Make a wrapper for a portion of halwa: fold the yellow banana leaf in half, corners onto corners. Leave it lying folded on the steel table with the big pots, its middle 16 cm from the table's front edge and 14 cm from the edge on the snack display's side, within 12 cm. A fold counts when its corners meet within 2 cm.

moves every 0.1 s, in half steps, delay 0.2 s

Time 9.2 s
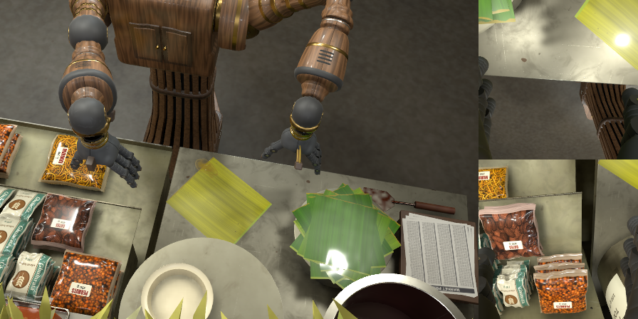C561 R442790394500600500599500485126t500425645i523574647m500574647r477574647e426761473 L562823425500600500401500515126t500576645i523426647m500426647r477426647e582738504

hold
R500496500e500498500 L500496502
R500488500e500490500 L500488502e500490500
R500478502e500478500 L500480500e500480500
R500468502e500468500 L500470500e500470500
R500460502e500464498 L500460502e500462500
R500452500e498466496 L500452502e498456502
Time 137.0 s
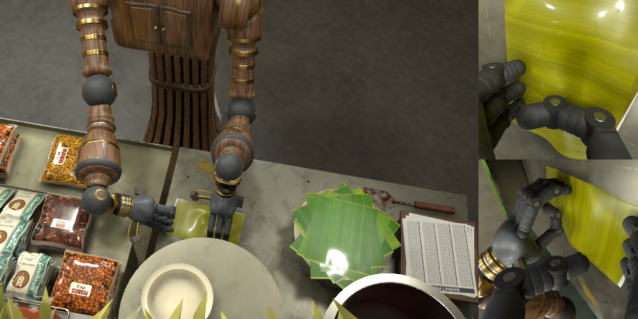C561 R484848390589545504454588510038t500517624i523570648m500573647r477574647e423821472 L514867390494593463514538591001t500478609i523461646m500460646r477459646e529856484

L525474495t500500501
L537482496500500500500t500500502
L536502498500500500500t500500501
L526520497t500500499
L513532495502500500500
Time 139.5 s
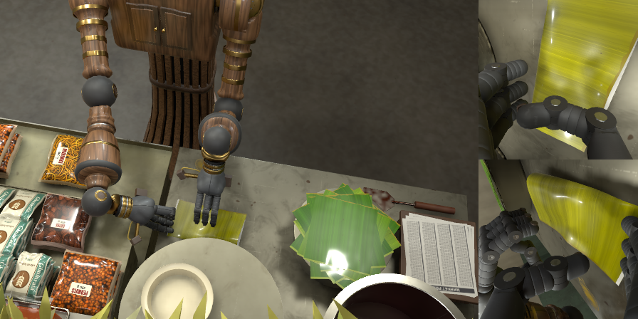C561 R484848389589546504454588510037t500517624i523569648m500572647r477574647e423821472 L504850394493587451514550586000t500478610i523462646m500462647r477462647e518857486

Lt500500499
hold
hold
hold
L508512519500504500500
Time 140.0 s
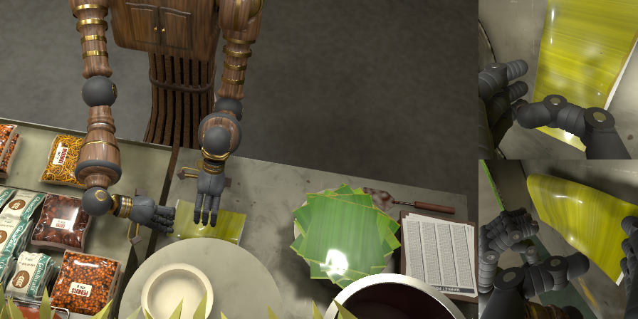C561 R484848389589546504454588510037t500517624i523569648m500572647r477574647e423821472 L504850394493587451514550586000t500478610i523462646m500462647r477462647e518857486

L516526538500510500500
L518534542502510500500t500500501
L516538538504508500500
L513542534506506501500t500500501
L511544527508502499500t500500502
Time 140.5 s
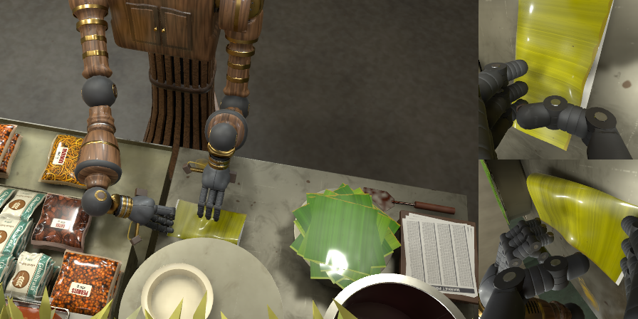C561 R484848389589546504454588510037t500517624i523569648m500572647r477574647e423821472 L508857403489587452519549585000t500478610i523462646m500462647r477462647e525862494

L506540519508500499500t500500501
L503534510506500499500t500500499
L502528502
R500502500 L500522500t500500498
R500494500 L500512500
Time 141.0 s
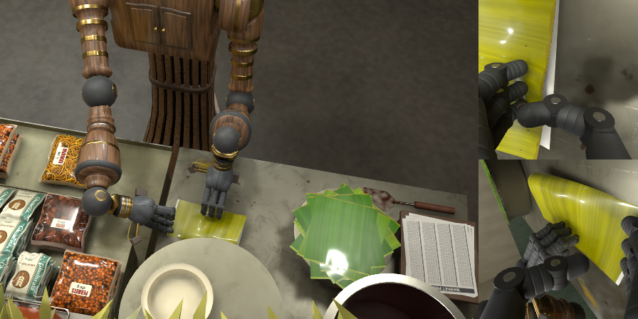C561 R484848389589546504454588510037t500517624i523569648m500572647r477574647e423821472 L509867407490590457521544587000t500478610i523462646m500462647r477462647e528865500

R500486500
R500478498 L500506500
R500474498 Lt500500501
R494470497502502502500
R486468499502504504500 Lt500500502
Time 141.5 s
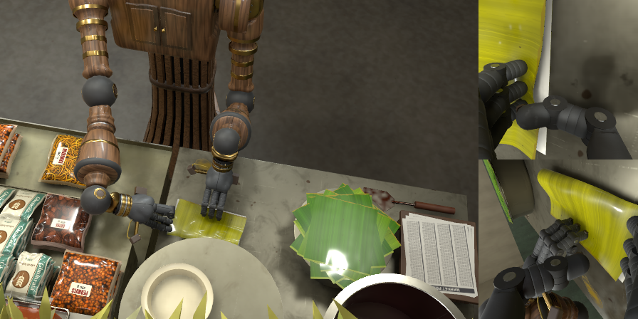C561 R484844389589545504454588511039t500517624i523573647m500574647r477574647e424821472 L509868407490589456520545587000t500478609i523462646m500461647r477461647e528865502

R482468498501506506500
R480470498501506506500
R480470500499504506500 Lt500500499
R480470502499504506500t500500501 Lt500500498
R482470502501504506500t500501498
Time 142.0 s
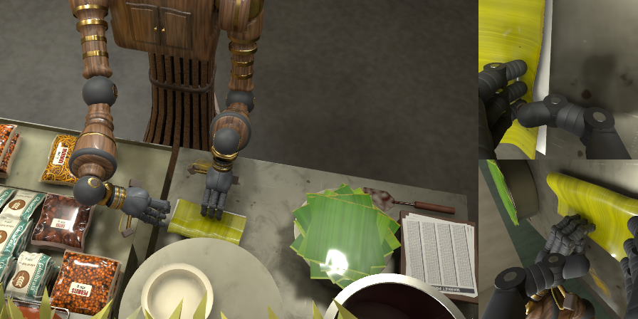C561 R479836389586550500450586514039t500517623i523574647m500574647r477574647e423822473 L509868407490589456520545587000t500478611i523462646m500461647r477461647e528865502

R482474502501504506500t500501497
R488484501
Rt500500499
Lt500500501
hold
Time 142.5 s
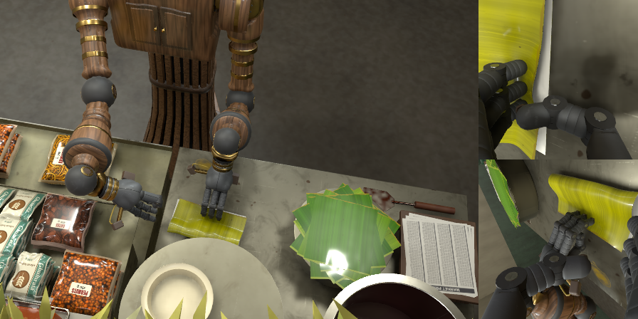C561 R475830390584554498447584516038t500518620i523574647m500574647r477574647e422823473 L509868407490589456520545587000t500478609i523462646m500461647r477461647e528865502

R504500498500500498500t500500499 Lt500500502
R525500495499502490500t500501497 Lt500500502
R547504489498502482500t500501497 Lt500500501
R556510488498502478500t500500497 Lt500500499
R554512488499504476500t500500497 Lt500500497
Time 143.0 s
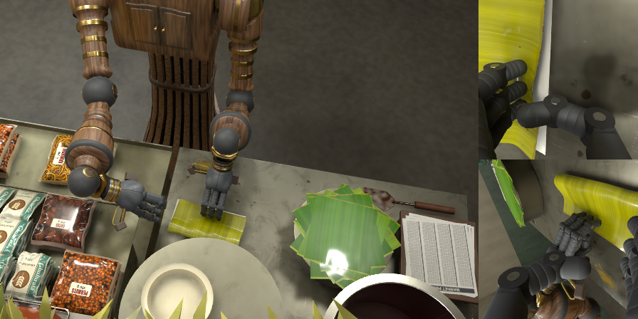C561 R481830389588547497454587515038t500518618i523574647m500574647r477574647e424823473 L509868407490589456520545587000t500478611i523462646m500461647r477461647e528865502

R548524487498504478500
R539536488498502482500t500500498
R527536493499502488500 Lt500501500
R515532496499502494500t500500499
R504530496 Lt500500501
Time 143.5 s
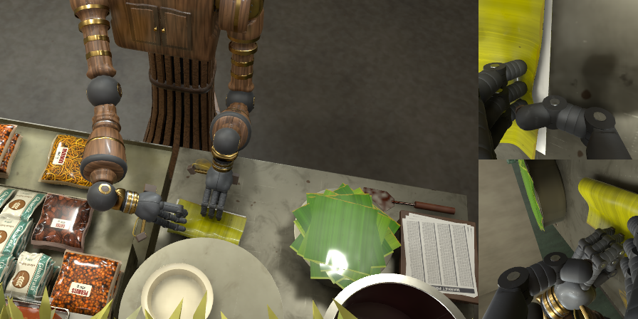C561 R493837386595530495471595515038t500518615i523574647m500574647r477574647e427822474 L509868407490589456520545587000t500478609i523462646m500461647r477461647e528865502

R500526498 Lt500500501
R498524496 Lt500500502
R500522496502500502500 Lt500500502
R502520498502500504500 Lt500500501
R500516500 Lt500500499
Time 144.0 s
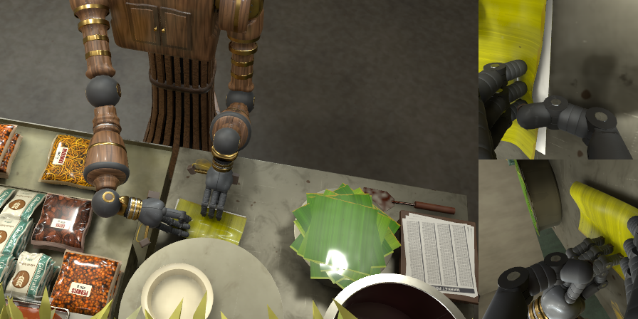C561 R494844385595530494471595515038t500518615i523574647m500574647r477574647e426821473 L509868407490589456520545587000t500478610i523462646m500461647r477461647e528865502

R498514500 Lt500500498
R496512500
hold
L500504498
L500494498
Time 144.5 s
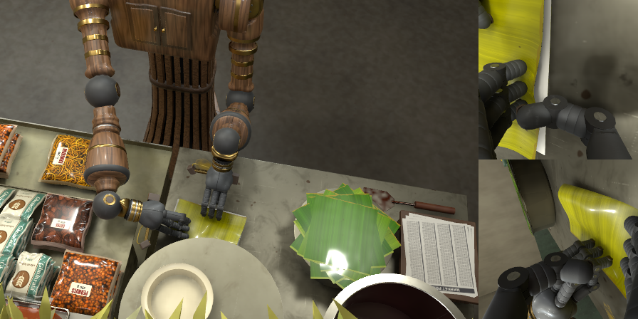C561 R493847385595531494470594514037t500518615i523570648m500573647r477574647e426821473 L509868407490589456520545587000t500478609i523461646m500461647r477461647e528865502

L500482498t500500501
Rt500500502 L499470494500500500500
Rt500500503 L499462488498500500500t500500502
Rt500500504 L499454468t500500502
Rt500499504 L497454447502500500500t500500501
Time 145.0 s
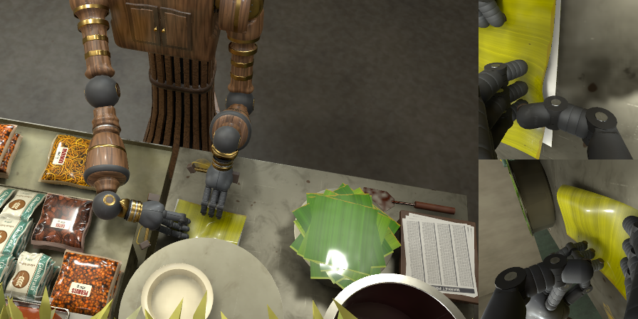C561 R493847385595531494470594515037t500519617i523570648m500573647r477574647e426821473 L509861405490589456521545587000t500478610i523462647m500462647r477462647e528864497

Rt500499505 L493470433506500499500t500500499
Rt500499505 L493488433510500497500t500500498
Rt500499503 L496496457t500500498
hold
hold
